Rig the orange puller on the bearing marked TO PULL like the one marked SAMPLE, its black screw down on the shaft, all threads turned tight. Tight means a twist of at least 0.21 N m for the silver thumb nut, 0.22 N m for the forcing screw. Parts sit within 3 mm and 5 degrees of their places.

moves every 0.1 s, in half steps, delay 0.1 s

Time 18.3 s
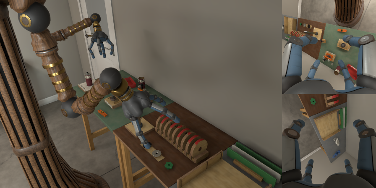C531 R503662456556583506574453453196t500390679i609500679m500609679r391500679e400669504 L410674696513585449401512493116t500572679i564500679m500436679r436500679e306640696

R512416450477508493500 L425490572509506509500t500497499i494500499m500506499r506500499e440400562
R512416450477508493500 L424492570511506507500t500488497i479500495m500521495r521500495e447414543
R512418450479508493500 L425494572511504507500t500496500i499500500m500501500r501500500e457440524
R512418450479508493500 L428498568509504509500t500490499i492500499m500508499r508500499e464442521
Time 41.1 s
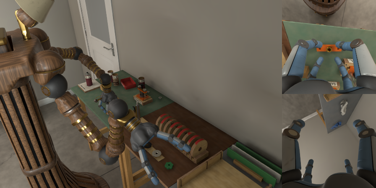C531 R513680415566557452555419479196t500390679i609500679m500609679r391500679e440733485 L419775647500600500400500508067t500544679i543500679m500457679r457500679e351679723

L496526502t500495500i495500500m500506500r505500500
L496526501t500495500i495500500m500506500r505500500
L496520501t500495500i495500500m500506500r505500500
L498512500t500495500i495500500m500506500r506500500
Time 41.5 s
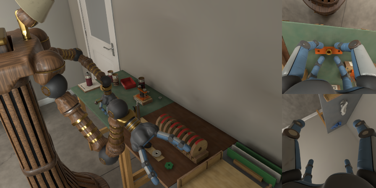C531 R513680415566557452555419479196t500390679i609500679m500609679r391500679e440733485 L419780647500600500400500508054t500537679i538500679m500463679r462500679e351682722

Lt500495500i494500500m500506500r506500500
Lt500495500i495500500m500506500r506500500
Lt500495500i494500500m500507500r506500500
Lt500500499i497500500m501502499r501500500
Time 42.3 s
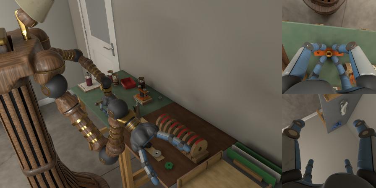C531 R513680415566557452555419479196t500390679i609500679m500609679r391500679e440733485 L419782648500600500400500508033t500528678i527502677m497475678r474498678e351684721

Lt500487494i483495492m506517491r518506491
Li485493492r517508491
hold
Li484492492m507517491r517509491
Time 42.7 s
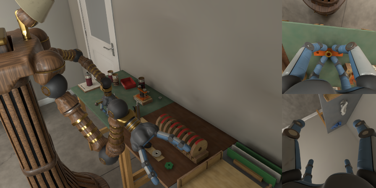C531 R513680415566557452555419479196t500390679i609500679m500609679r391500679e440733485 L419782647500600500400500508031t500527678i525504677m496476677r475496677e351684721

hold
Li484491492m508517491r517511491
hold
Li484490492m509517492r517512491
hold
Lt500487493i484489492r517513490
L496494499
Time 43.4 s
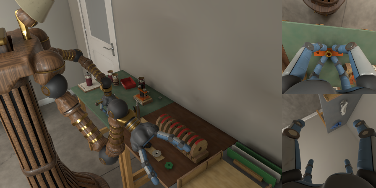C531 R513680415566557452555419479196t500390679i609500679m500609679r391500679e440733485 L419782647500600500400500508031t500527678i525503677m496476677r475497677e351684721

L496488499i485488492m511517491r517514490
L498474502e507482505
L499454504e505470509
L500432512500502500500i484487491e498460514
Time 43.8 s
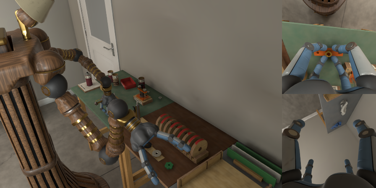C531 R513680415566557452555419479196t500390679i609500679m500609679r391500679e440733485 L419778648500600500400500508031t500527678i525503677m496476677r475497677e351680723

L497416525500504500500e490448519
L497414539500504500500t499487493i484486491m512517490e481440523
L497420553500504500500e469434524
L499430567500504500500
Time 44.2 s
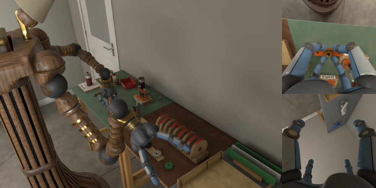C531 R513680415566557452555419479196t500390679i609500679m500609679r391500679e440733485 L419761654500600500401500511031t500527678i525503677m496476677r475497677e346667728

L498440577500504500500t499487493m513517490
L497450585500504500500
L497460589500504502500t499487493m514517491
L498470591e457464508
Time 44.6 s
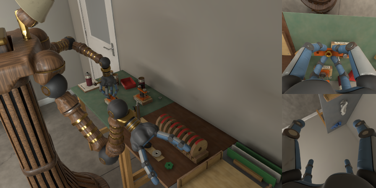C531 R513680416566557452555419479196t500390679i609500679m500609679r391500679e440733485 L419749669500600500401500513031t500527678i525503677m496476677r475497677e337658731

L498480593500504500500e454470506
L497496583e464482503
L496516563502502500500
L497522537502502500500
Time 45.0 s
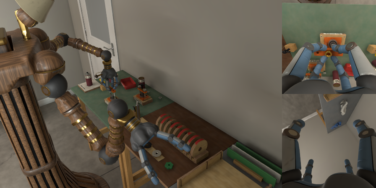C531 R513679416566557452555419479196t500390679i609500679m500609679r391500679e440733485 L419746689500600499401500516032t500527678i525503677m497476678r475497677e327652732

L500516512
L500508500
hold
hold
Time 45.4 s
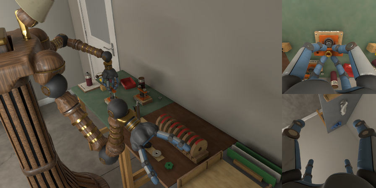C531 R513679416566557452555419479196t500390679i609500679m500609679r391500679e440733485 L419750694500600500401500517032t500527678i525503677m497476678r475497677e325654732

hold
hold
L496498501500498498500t499487493m515518490
L494502501498496496500
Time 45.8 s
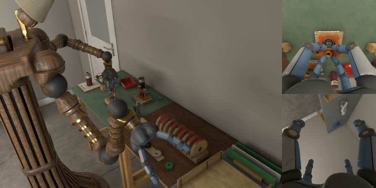C531 R513679416566557452555419479196t500390679i609500679m500609679r391500679e440733485 L419750694500600500401500517032t500527678i525503677m497476678r475497677e325654732

L494504501t499487493
L496506499t499487493
L500506498t499486493
L500506498t499486493
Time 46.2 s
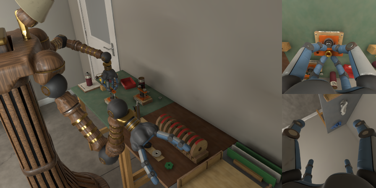C531 R513679416566557452555419479196t500390679i609500679m500609679r391500679e440733485 L418752694501600499401501515031t500527678i526503677m497476678r475497677e323655732

L498506498t499486493
L498506498t499486493
L498506500t499486493
L498506500t499486493
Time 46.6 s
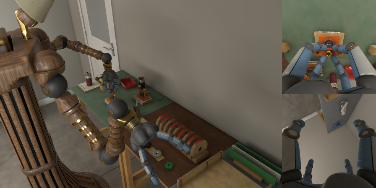C531 R513679416566557452555419479196t500390679i609500679m500609679r391500679e440733485 L419754694501600499401501515031t500527678i526503677m497476678r475497677e324657732

L498506500t499486493
L498506500t499486493
L498506498t499486493
L498506498t498486493
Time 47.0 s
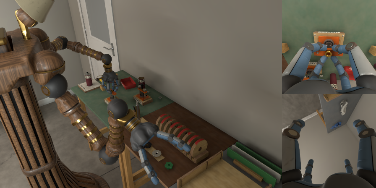C531 R513679416566557452555419479196t500390679i609500679m500609679r391500679e440733485 L419756694501600499401501515031t500527678i526503677m497476678r475497677e324658731

L498506498t498486493
L498506498t498486493
L498508498t498486493
L498506500t498486493
